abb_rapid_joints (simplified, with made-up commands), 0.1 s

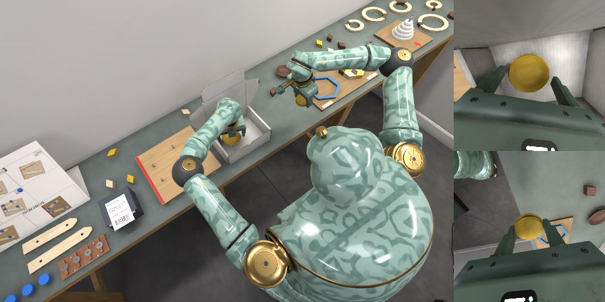R joints 125 44 -102 106 -125 130 -77, 477 -254 1047, -1 -24 -97, 100 0 -1, 55. L joints 109 12 -106 77 121 -86 68, 578 28 918, 12 -5 -99, -37 -93 0, 95. Torso joints 263. Base. Camera 47 305 1829, 46 -21 -87, -55 -83 -9
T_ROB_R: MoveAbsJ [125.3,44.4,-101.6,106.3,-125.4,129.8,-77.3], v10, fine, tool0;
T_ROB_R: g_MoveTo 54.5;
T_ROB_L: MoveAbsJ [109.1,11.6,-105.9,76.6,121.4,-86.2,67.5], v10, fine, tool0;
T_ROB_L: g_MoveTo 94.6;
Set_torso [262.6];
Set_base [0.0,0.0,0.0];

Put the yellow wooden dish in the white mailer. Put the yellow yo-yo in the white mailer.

T_ROB_R: MoveAbsJ [125.3,43.9,-101.5,106.1,-125.3,129.8,-77.2], v20, fine, tool0;
T_ROB_R: g_MoveTo 46.7;
T_ROB_L: MoveAbsJ [114.3,12.2,-104.9,77.6,127.4,-90.3,68.6], v300, fine, tool0;
T_ROB_L: g_MoveTo 90.6;
